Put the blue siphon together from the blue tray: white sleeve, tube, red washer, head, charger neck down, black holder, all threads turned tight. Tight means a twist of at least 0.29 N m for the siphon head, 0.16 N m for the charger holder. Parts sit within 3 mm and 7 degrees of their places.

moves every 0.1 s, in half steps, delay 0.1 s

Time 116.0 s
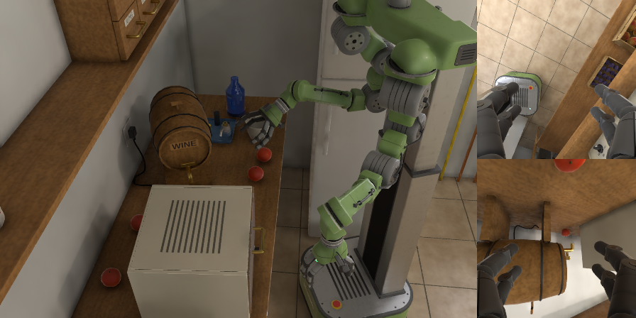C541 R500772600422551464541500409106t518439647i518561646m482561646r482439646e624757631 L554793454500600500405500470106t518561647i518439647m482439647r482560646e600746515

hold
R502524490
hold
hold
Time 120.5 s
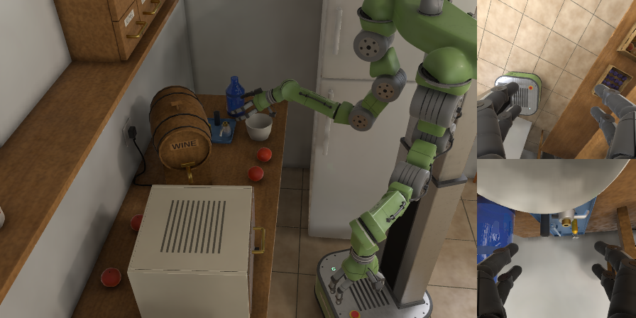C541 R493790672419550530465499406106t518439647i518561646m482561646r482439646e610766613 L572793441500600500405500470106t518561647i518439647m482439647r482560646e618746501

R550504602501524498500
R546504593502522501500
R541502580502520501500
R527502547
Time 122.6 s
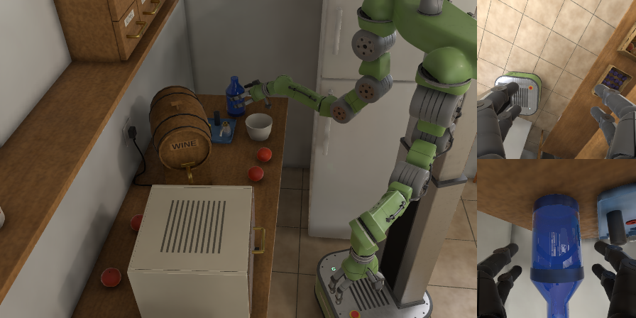C541 R491801708427550547446500416106t518439647i518561646m482561646r482439646e596766626 L572793441500600500405500470106t518561647i518439647m482439647r482560646e618746501

R474516519
hold
hold
hold
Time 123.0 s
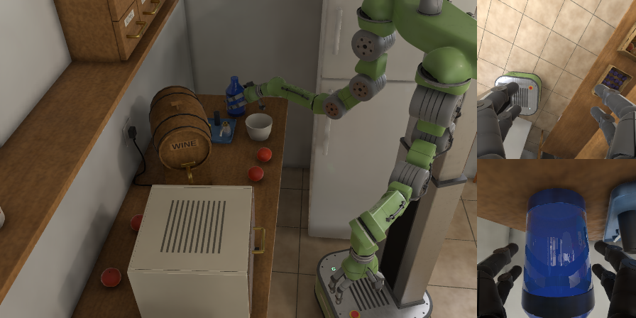C541 R486805712427550547446500416106t518439647i518561646m482561646r482439646e589765631 L572793441500600500405500470106t518561647i518439647m482439647r482560646e618746501

hold
R500500500
Rt500506500i500495500m500495500r500506500
hold
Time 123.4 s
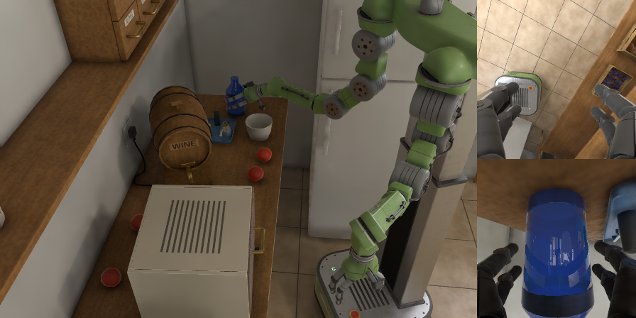C541 R486805712427550547446500416106t518439647i518561646m482561646r482439646e589765631 L572793441500600500405500470106t518561647i518439647m482439647r482560646e618746501

Ri500494500m500494500r500506500
Ri500494500m500494500r500506500
Ri500494500m500494500r500506500
Rt500501500i500494500m500494500r500506500
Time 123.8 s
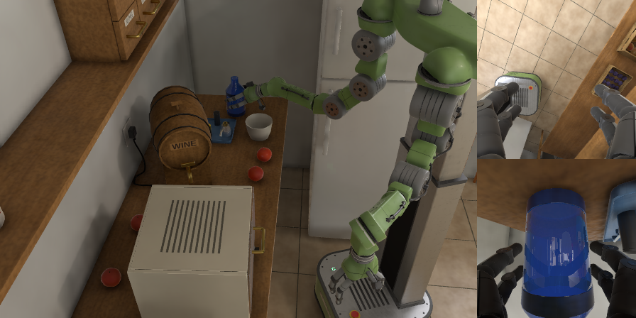C541 R486805712427550547446500416093t518445647i518554646m482554646r482447646e589765631 L573793441500600500405500470106t518561647i518439647m482439647r482560646e618746501

Rt500503500i500494500m500494500r500506500
Rt500504500i500494500m500494500r500506500
Rt500504500i500499500m500494500r500506500
Rt500504500m500499500r500501500
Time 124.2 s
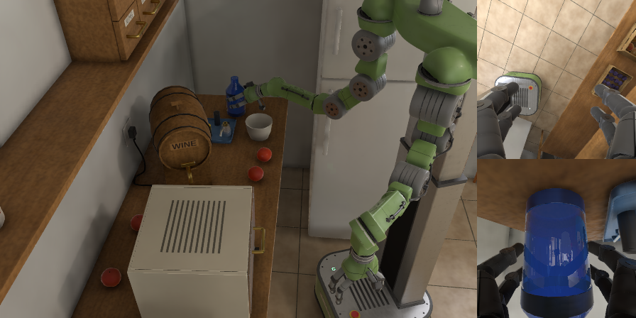C541 R486805712427550547446500416085t518448647i518549646m482547646r482452646e589765631 L572793441500600500405500470106t518561647i518439647m482439647r482560646e618746501

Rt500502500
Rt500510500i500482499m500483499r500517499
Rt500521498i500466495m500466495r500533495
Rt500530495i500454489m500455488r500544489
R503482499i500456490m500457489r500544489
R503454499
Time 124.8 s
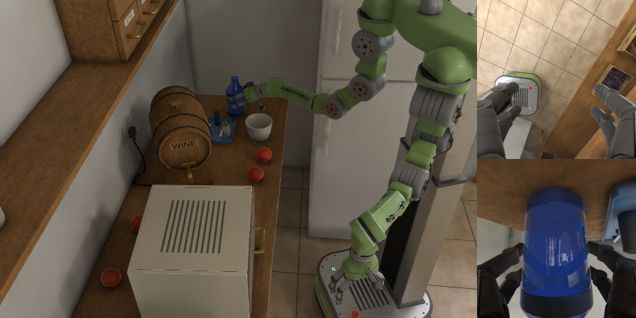C541 R486805712427550547446500416080t519451646i518547646m482545646r482454646e589765632 L572793441500600500405500470106t518561647i518439647m482439647r482560646e618746501

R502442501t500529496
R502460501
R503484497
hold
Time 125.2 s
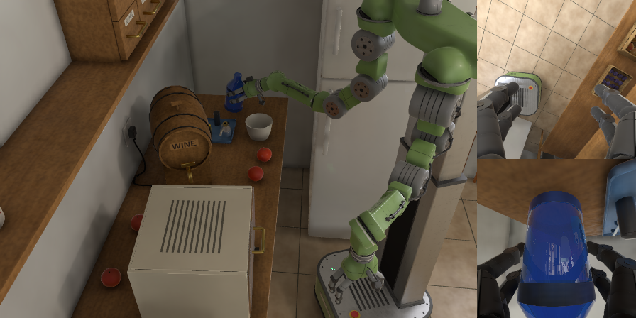C541 R486798712427550547446500416078t519452646i518546646m482543646r482455646e590764631 L572793441500600500405500470106t518561647i518439647m482439647r482560646e618746501

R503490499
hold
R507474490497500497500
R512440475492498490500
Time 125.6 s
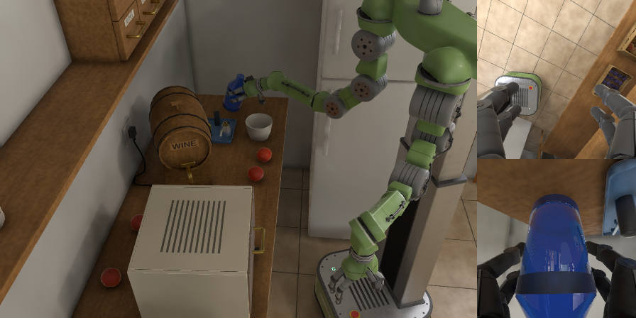C541 R486797712427550547446500416077t519453646i518545646m482543646r482455646e590764631 L572793441500600500405500470106t518561647i518439647m482439647r482560646e618746501

R514408460490496484500
R517396448489496482500
R516406430489494482500
R513426414490492482500
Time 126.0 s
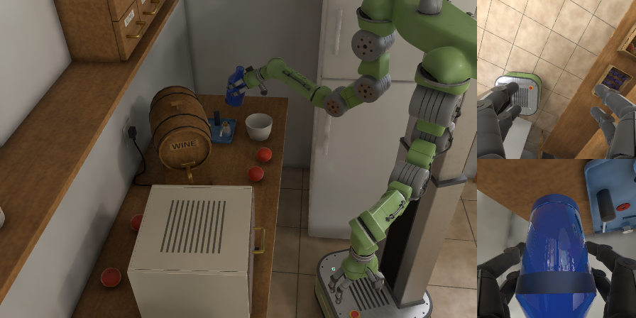C541 R488783705432560542448500415077t519453646i518545646m482543646r482455646e590760630 L572793441500600500405500470106t518561647i518439647m482439647r482560646e618746501

R511452399493490486500
R508472390495488491500
R506486386496488494500
R506490384496488494500
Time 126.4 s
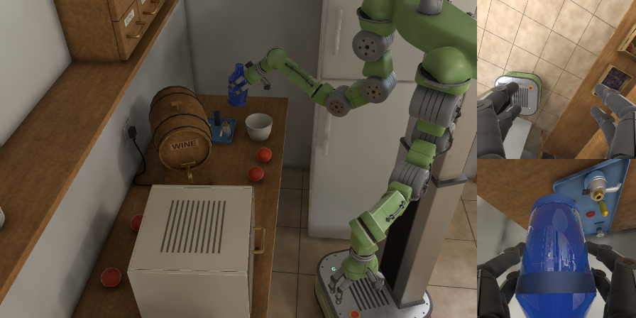C541 R490773685436569534453500412077t519453646i518545646m482543646r482455646e592757625 L572793441500600500405500470106t518561647i518439647m482439647r482560646e618746501

R506492384496488494500
R506494384496488494500
R506494384496488494500
R506492384496486494500
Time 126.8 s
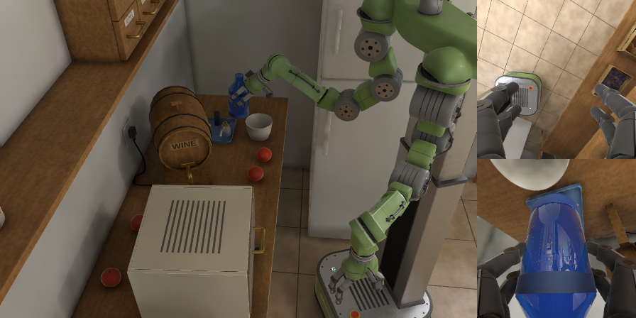C541 R491772661437572528460501408077t519453646i518545646m482543646r482455646e597757618 L572793441500600500405500470106t518561647i518439647m482439647r482560646e618746501

R506494386498486495500
R504496385497484497500
R506502386497482497500e509504491
R506502386497478497500
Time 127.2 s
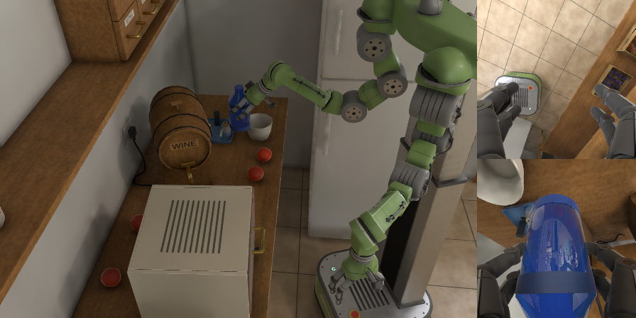C541 R491772638437575521469501405077t519453646i518545646m482543646r482455646e601757615 L572793441500600500405500470106t518561647i518439647m482439647r482560646e618746501

R504504385497476497500
R503506387498474499500
R503508387500474500500
R503510387500472500500
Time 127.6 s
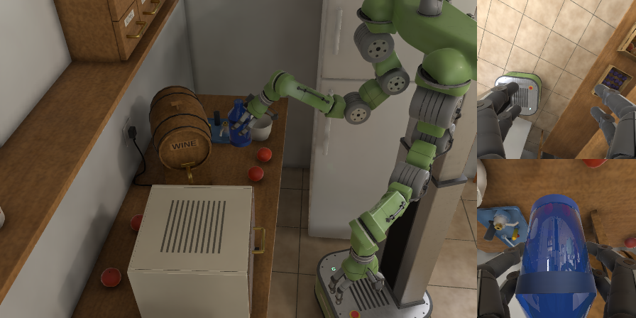C541 R491773614436576511484500401077t519453646i518545646m482543646r482455646e602758613 L572793441500600500405500470106t518561647i518439647m482439647r482560646e618747501

R503508387498472499500t499528496i501458490m501460489r501543489
R505510388498472499500i501458490m501460489r501543489
R502510389498472499500i501458490m501460489r501543489
R501510391498470499500i501458490m501460489r501543489
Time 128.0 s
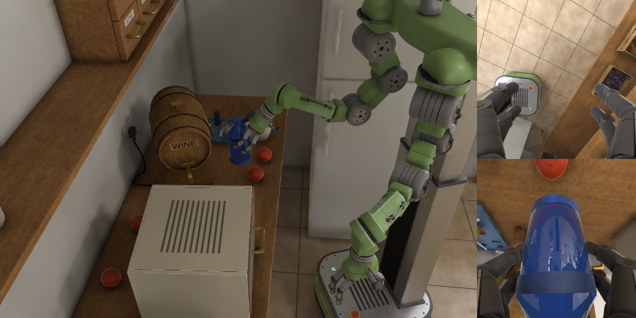C541 R491776590435576498503500400077t519453646i518545646m482543646r482455646e600758611 L572793441500600500405500470106t518561647i518439647m482439647r482560646e618747501

R496514393497468501500i501458490m501460489r501543489
R490522397499466502500i501458490m501460489r501543489
R483530407500464500500i502458490m502460489r501543489
R475538419498462499500i502458489m502460489r502543489
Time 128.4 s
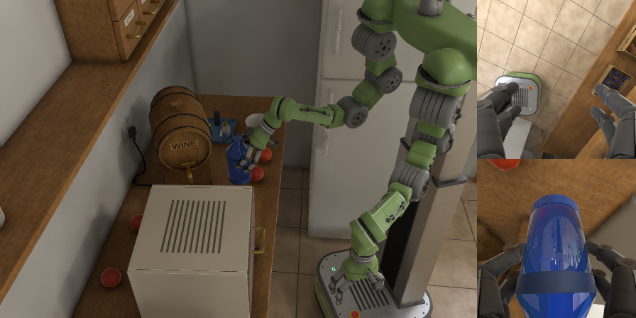C541 R490780567437576484525500403077t519453646i518545646m482543646r482455646e596758608 L572793440500600500405500470106t518561647i518439647m482439647r482560646e618747501

R470544430498460499500i502458489m502460489r502543489
R467546437499460502500i502458490m502460489r502543489
R468542444499464502500i502458490m502460489r502543489
R471538452497468501500i502458489m502460489r502543489
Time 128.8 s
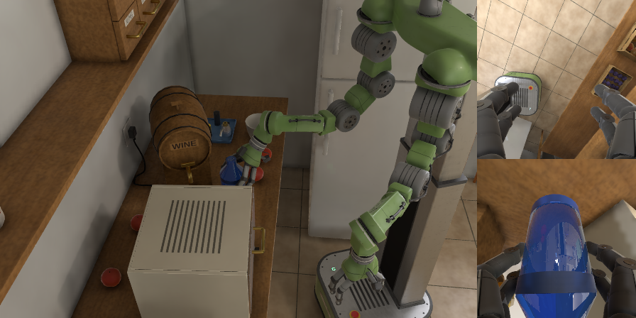C541 R484790550444576468550500414077t519453646i518545646m482543646r482455646e587758603 L572793440500600500405500470106t518561647i518439647m482439647r482560646e618747501

R480526467497476501500i502458489m502460489r502543489
R491510485500488500500i502458490m502460489r502543489
R500496500500496500500i502458490m502460489r502543489
Ri502458489m502460489r502543489
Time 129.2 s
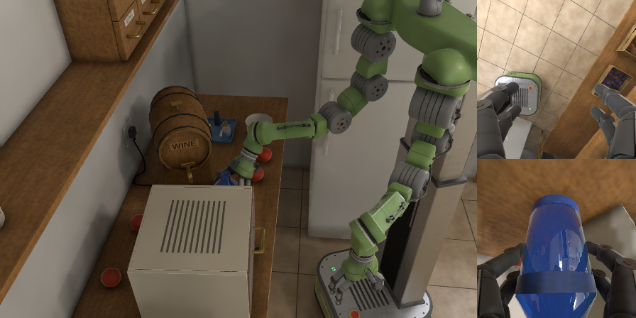C541 R479797542451576458564500423077t519453646i518545646m482543646r482455646e580758601 L572793440500600500405500470106t518561647i518439647m482439647r482560646e618747501

Ri502458489m502460489r502543489
R503504503i502458489m502460489r502543489
R502520505499500502500i502458490m502460489r502543489
R502530505i502458490m502460489r502543489
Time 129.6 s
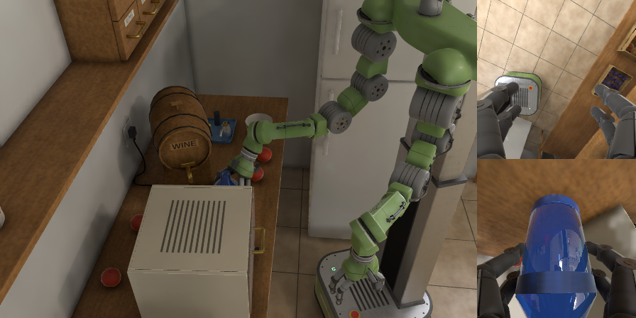C541 R480797542451576458565500424077t519453646i518545646m482543646r482455646e580758601 L573793440500600500405500470106t518561647i518439647m482439647r482560646e618747501

R501530507498500504500i502458489m502460489r502543489
R504522506i502458489m502460489r502543489
R504510506i502458489m502460489r502543489
Ri502458490m502460489r502543489
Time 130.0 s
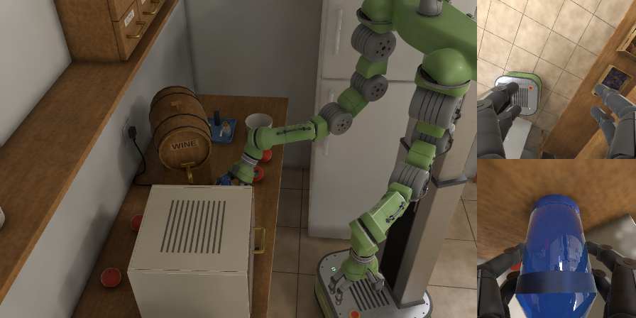C541 R479803543450575457565500424077t519453646i518545646m482543646r482455646e582760601 L572793440500600500405500470106t518561647i518439647m482439647r482560646e618747501

Rt499528496i502458490m502460489r502543489
Ri502458489m502460489r502543489
R504502502t499514499i501478497m501479497r501523497
R504502502502498501500t501500500i500500501m500499500r500500501
